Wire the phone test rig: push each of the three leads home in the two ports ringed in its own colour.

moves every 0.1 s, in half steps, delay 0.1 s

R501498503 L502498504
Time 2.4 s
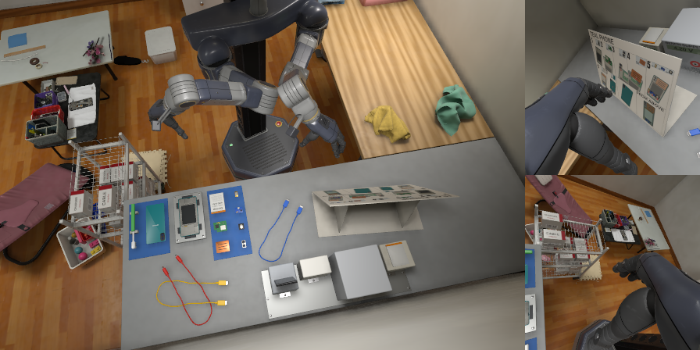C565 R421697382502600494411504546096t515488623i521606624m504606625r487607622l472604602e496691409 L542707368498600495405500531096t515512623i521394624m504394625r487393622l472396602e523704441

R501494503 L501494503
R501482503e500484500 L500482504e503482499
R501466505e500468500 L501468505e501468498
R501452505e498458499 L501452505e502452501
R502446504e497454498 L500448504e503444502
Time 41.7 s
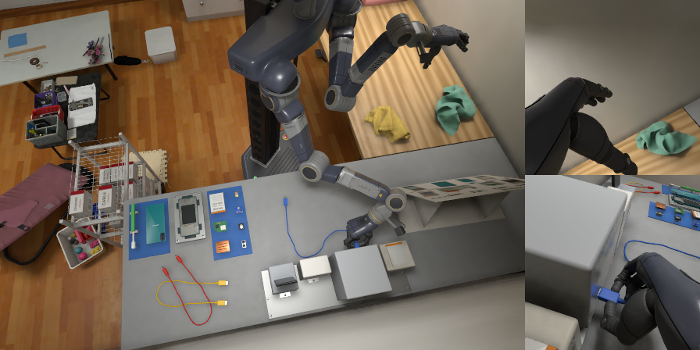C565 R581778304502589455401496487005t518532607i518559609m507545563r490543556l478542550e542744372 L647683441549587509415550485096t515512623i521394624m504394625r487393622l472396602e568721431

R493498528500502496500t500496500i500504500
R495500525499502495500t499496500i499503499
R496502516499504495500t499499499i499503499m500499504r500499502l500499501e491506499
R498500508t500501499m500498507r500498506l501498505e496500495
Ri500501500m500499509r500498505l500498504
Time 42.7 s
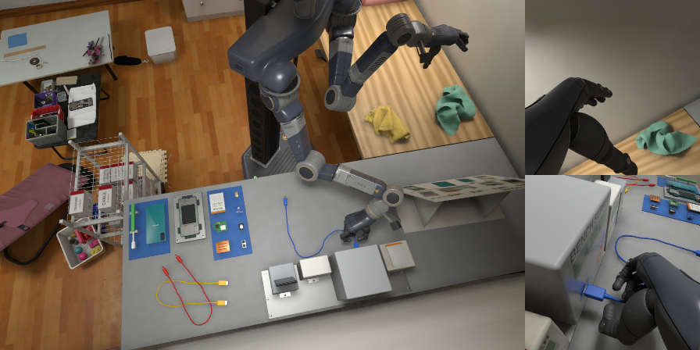C565 R580779309505589455401500490011t518528607i518565608m507543574r490539564l479539558e540747374 L647683442549587509415550485096t515512623i521394624m504394625r487393622l472396602e568721431

R502498501500498500500r500501502
R503500499i501495500
Ri500495500
Rt500501500i500495500
Rt500502500i500495500
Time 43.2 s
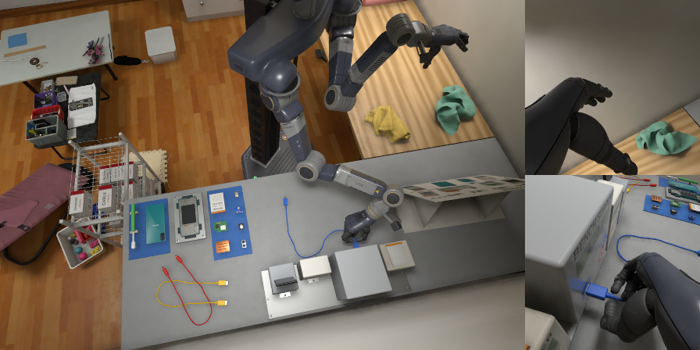C565 R581779309505589455401500489002t518533607i518559608m507543574r490540566l479539560e540747374 L647683442549587509415550485096t515512623i521394624m504394625r487393622l472396602e568721431

Rt500503500i501495500
R499498502t500503500i501495500
R498498499t500503499
Rt500501498i500497498
R500496496t501506496i501493495m500500498r500500498l500501498
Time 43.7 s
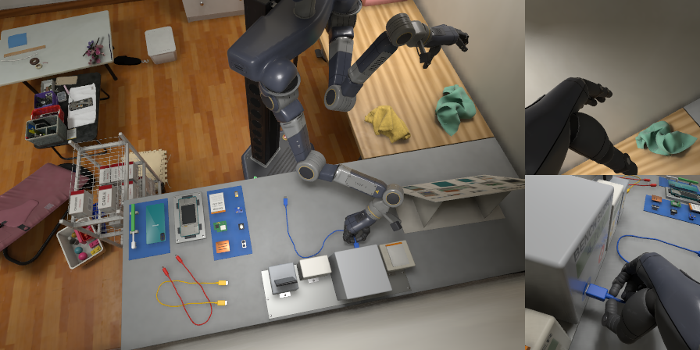C565 R580779308505589455401500489000t517536607i519554609m507543574r490540566l479539560e540747374 L647683442549587508415550484096t515512623i521394624m504394625r487393622l472396602e568721431

R501496491t502511494i502489493m500500497r500500497l501500497
R504496489501500498500t502513493i503488492m500500497
R506494485t502512494m500500497r500500497l501501497
R505496482m500500497r500500497l501500497
R506500481m500500497
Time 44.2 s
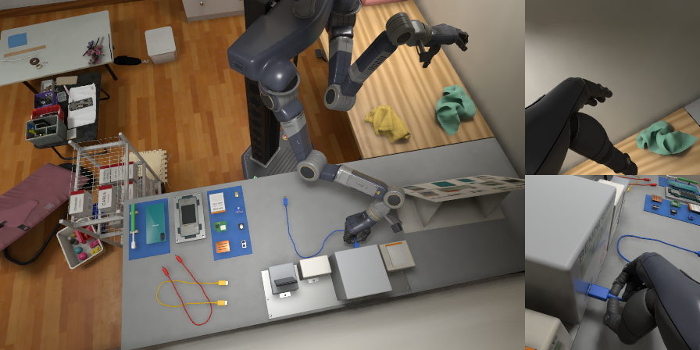C565 R581779308505590456401500489000t516537605i519553607m507543571r490540562l479540556e541746373 L647683442549587508415550484096t515512623i521394624m504394625r487393622l472396602e568721431

Rm500500497r500500497l500500498
R507494483m500500497l500500498
R506492485
R503494488m500500497r500501498l500501498
R501496491
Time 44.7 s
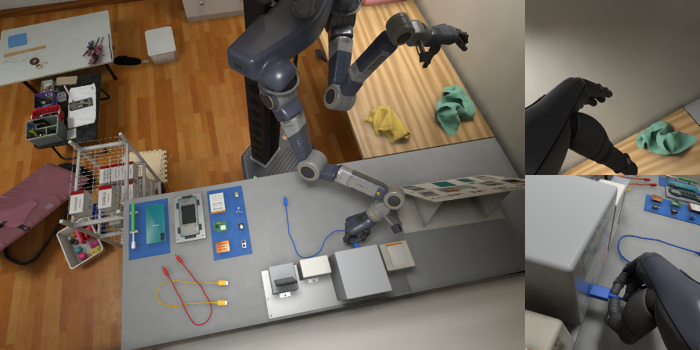C565 R581779307505589456401500490000t515539604i519554607m507543566r491540559l479540553e541745372 L647683442549587508415550484096t515512623i521394624m504394625r487393622l472396602e568721431

R500496496
R502496497m500501498r499501499l500501499
R502496497
hold
Rr500501499
hold
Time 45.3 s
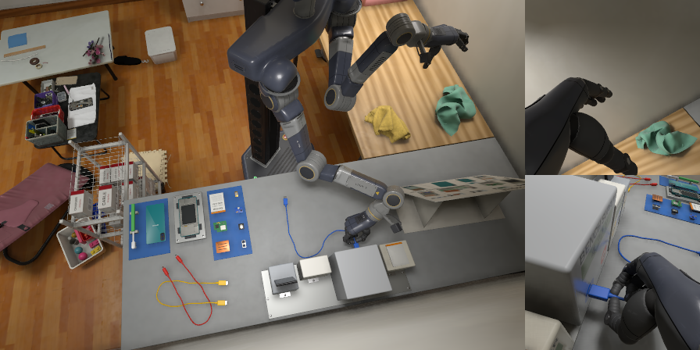C565 R580779307505589455401500489000t516538604i519553607m507544563r490542557l478541551e540746373 L647683442549587508415550484096t515512623i521394624m504394625r487393622l472396602e568721431

hold
R503498495
R505498491
R508496486
R508496482
R509498480
R509498480
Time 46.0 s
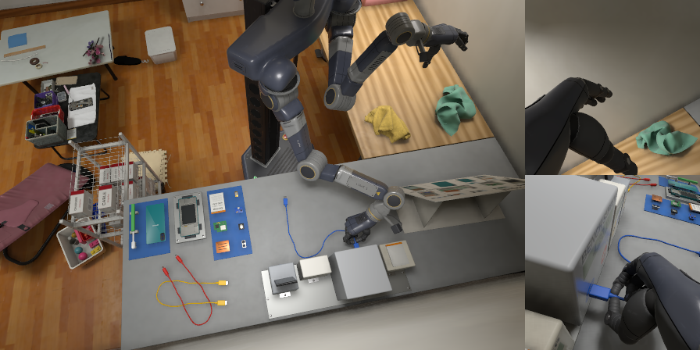C565 R580779307505590456401500490000t515539604i519554607m507544563r490542556l478541551e541745372 L647683442549587508415550484096t515512623i521394624m504394625r487393622l472396602e568721431

R509496480
R508494482
R506494485
R504496489
R501496494
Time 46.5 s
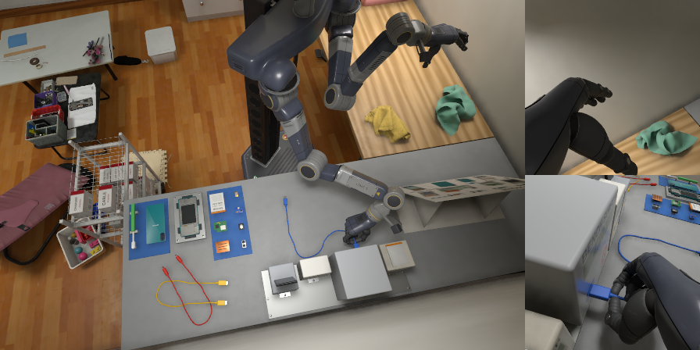C565 R581779307505589455401500490000t515539604i519554607m507544563r490542556l478541551e541745373 L647683442549587508415550484096t515512623i521394624m504394625r487393622l472396602e568721431

R502494497
hold
hold
hold
R503496495
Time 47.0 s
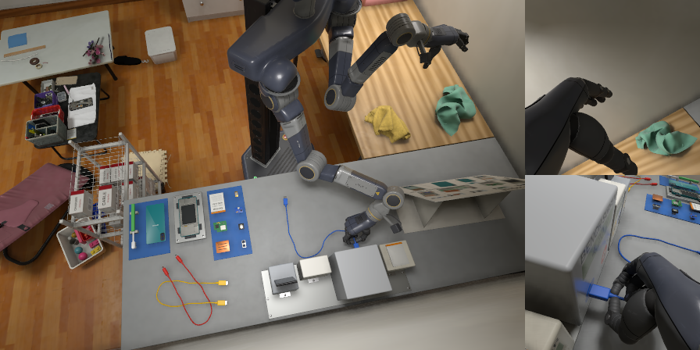C565 R580779307505589455401500489000t515539604i519554607m507544563r490542556l478541551e540746373 L647683442549587509415550484096t515512623i521394624m504394625r487393622l472396602e568721431

R502496497t503507497i502490495m500500501r500501500
R502496501t502499501i500500498m499499505r500499502l500499501
Rt502490502i499511500m499499506r500499505l501498506
R502496501t501489502i498515500m499499510r500498509l501498508
R500494504t501487503i498515501
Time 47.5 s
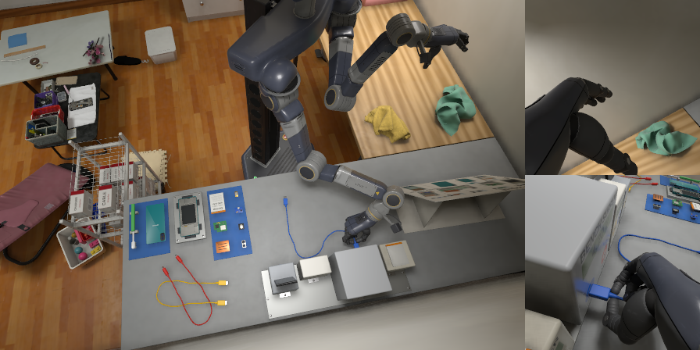C565 R581779307505589455401501489001t516535605i518559607m506543568r490541560l479540554e540746373 L648683442549587509415550485096t515512623i521394624m504394625r487393622l472396602e568721431

R498490508t501490502i499508501
R497484514500498500500t501496500i500502500r500500502
R495476518500496500500t500500499i500499500
R493474521499490502500
R488474521499482502500
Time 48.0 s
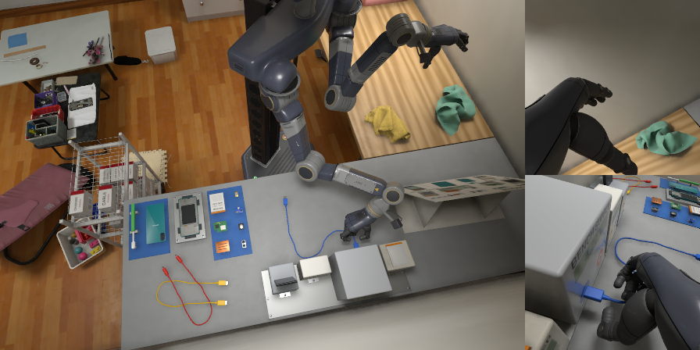C565 R580775310507589455401501487017t517524607i517570608m506543574r490540566l479539559e539747374 L647683442549587509415550485096t515512623i521394624m504394625r487393622l472396602e568721431

R484476521500476500500
R483480518500468500500
R481486517500464500500
R478488518500464500500
R477488517500462500500
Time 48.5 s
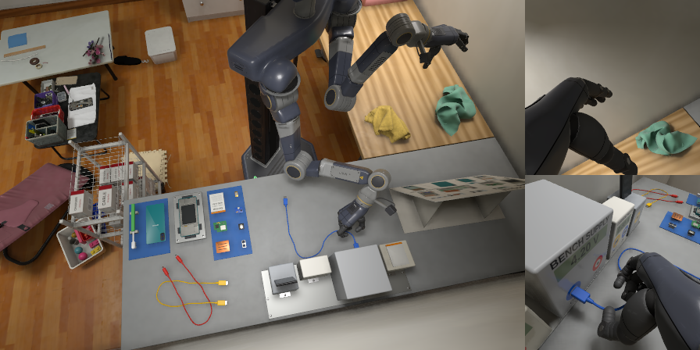C565 R576770314519589459408501460016t517525607i517569608m506543574r490540566l479539559e529754378 L647683442549587509415550485096t515512623i521394624m504394625r487393622l472396602e568721431

R475490516500462500500
R472490516499462502500e449522533
R472490516497464501500
R472492516498464499500
R471492518500462500500
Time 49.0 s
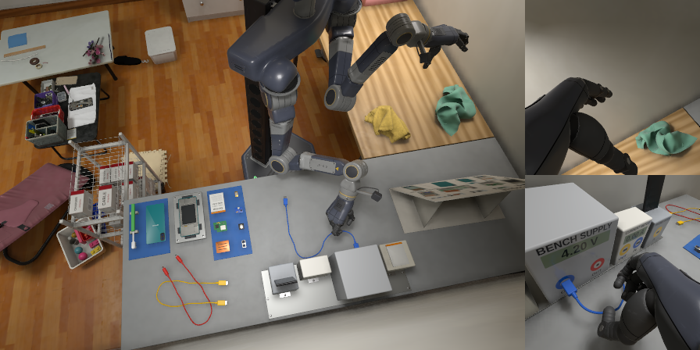C565 R569768319532589467428500430016t517525607i517569608m506543574r490540566l479539559e515761387 L647683442549587509415550485096t515512623i521394624m504394625r487393622l472396602e568721431

R469492517500462500500
R469494517500462500500
R468494516500464500500
R468494516500464500500
R468496516500462500500
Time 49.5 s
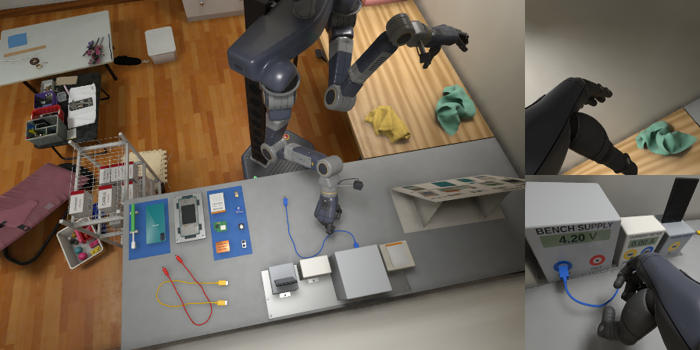C565 R562766323541589481457501410016t517525607i517569608m506543574r490540566l479539559e507765403 L647683442549587509415550484096t515512623i521394624m504394625r487393622l472396602e568721431

R468496516500462500500
R466496515497462501500
R466498515497462501500
R474498513500472500500
R489498507500486500500
